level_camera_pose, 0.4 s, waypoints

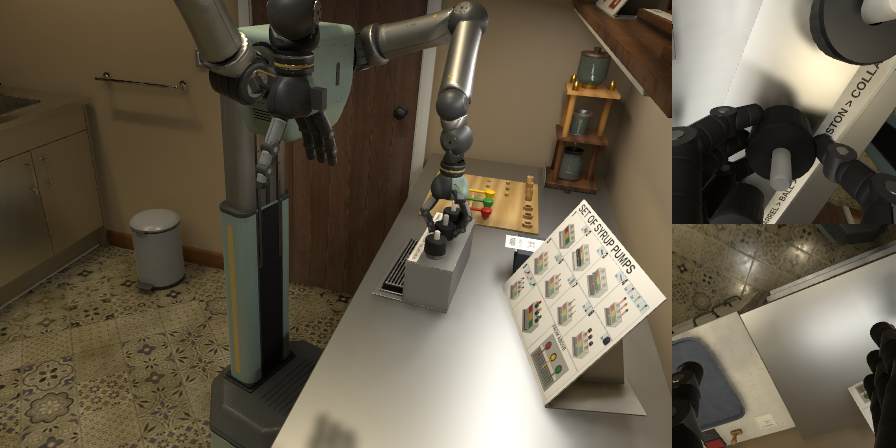R -57 306 826, 0 100 0, 58 0 82, 126, tips 0 -75 145, 23 74 147, 0 74 147, -23 74 147. L 297 611 1233, 0 100 0, -100 0 1, 47, tips 0 31 145, 23 -24 145, 0 -34 147, -23 -26 146. Base. Camera 1626, 2 44 90, 100 -3 0
R486576456500600500558500582126t500500500i500500500m500500500r500500500 L574653558500600500400500501047t500500500i500500500m500500500r500500500 B500500500

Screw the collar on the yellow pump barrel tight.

R486576457500600500558500582126 L574653558499600500400499498050t500502500i500498500m500498500r500499500
